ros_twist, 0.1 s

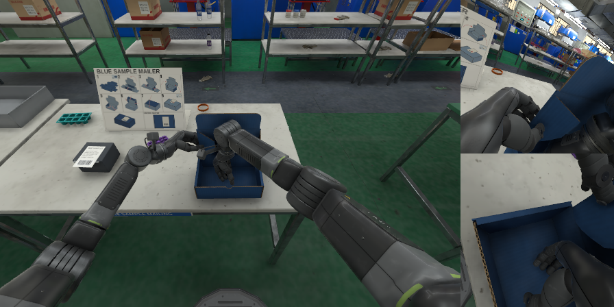R 517 11 833, -41 -32 -86, 68 53 -52, 48, tips 15 16 124, 21 78 126, 4 80 126, -12 78 122, -27 79 109. L 587 106 951, 9 -90 -42, -99 -5 -11, 7, tips 15 -42 121, 21 -63 125, 4 -64 125, -12 -64 123, -28 -61 109. Base. Head 0 46. Camera 75 1 1447, 69 0 -72, 0 -100 0

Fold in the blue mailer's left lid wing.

right_twist: {linear: {x: 0.000, y: 0.000, z: 0.000}, angular: {x: 0.00, y: 0.00, z: 0.00}}
right_gripper: {position: 0.055}
right_thumb: {thumb_x: 0.000, thumb_y: 0.000, thumb_z: 0.000}
right_index: {index_x: 0.000, index_y: 0.000, index_z: 0.000}
right_middle: {middle_x: 0.000, middle_y: -0.015, middle_z: 0.003}
right_ring: {ring_x: 0.000, ring_y: 0.000, ring_z: 0.000}
right_little: {little_x: 0.000, little_y: 0.000, little_z: 0.000}
left_twist: {linear: {x: -0.008, y: 0.047, z: -0.004}, angular: {x: 0.00, y: 0.00, z: 0.00}}
left_gripper: {position: 0.012}
left_thumb: {thumb_x: -0.002, thumb_y: 0.063, thumb_z: 0.011}
left_index: {index_x: 0.002, index_y: -0.049, index_z: 0.003}
left_middle: {middle_x: 0.000, middle_y: -0.039, middle_z: -0.005}
left_ring: {ring_x: -0.004, ring_y: -0.049, ring_z: 0.001}
left_little: {little_x: 0.000, little_y: -0.047, little_z: 0.000}
cmd_vel: {linear: {x: 0.000, y: 0.000}, angular: {z: 0.00}}
head: {pan: 0.00, tilt: 0.00}
